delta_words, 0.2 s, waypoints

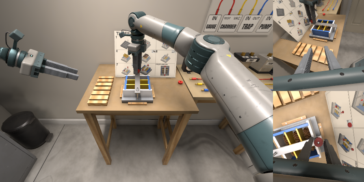R 6 359 614, 0 100 0, 44 0 90, 37. L -278 282 449, 74 57 35, 43 0 -90, 40. Base. Head 0 40. Camera 458, 0 65 76, 100 0 0

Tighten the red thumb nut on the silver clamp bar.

R down 1 ccw 40 L right 0 B500500500 E499500
